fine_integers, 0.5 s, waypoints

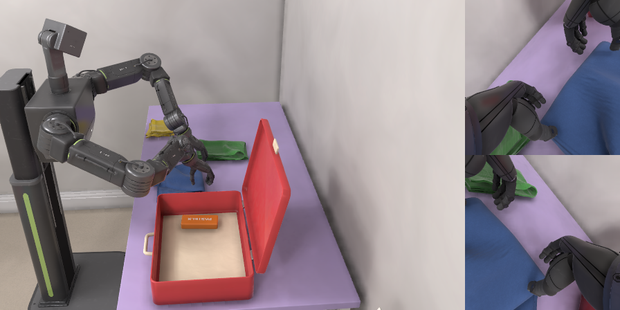R 536 -20 42, -8 -3 -100, 95 31 -9, 44, tips 13 11 105, 17 68 105, 3 68 105, -10 68 103, -23 70 92. L 514 137 43, -9 1 -100, -99 11 9, 44, tips 13 -11 105, 18 -68 105, 3 -68 106, -11 -69 102, -23 -69 92. Base. Camera 572 -1611 1097, 5 86 -51, 100 -5 0
53606,-1969,4238,-18199,-24992,1094,4442,1253,1064,10456,1742,6769,10544,338,6763,10527,-1010,6850,10259,-2303,7017,9160,51382,13660,4284,20567,-22872,-1026,4449,1276,-1088,10453,1780,-6799,10524,313,-6795,10553,-1063,-6858,10203,-2275,-6944,9206,0,0,0

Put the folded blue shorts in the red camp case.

53645,-1839,1857,-18213,-25002,1069,4466,1267,1082,10457,1745,6750,10543,337,6747,10525,-1014,6831,10258,-2306,7021,9158,51427,13600,2116,20410,-23014,-1024,4428,1257,-1043,10453,1786,-6856,10522,309,-6856,10548,-1069,-6900,10200,-2277,-6948,9204,-6,6,0
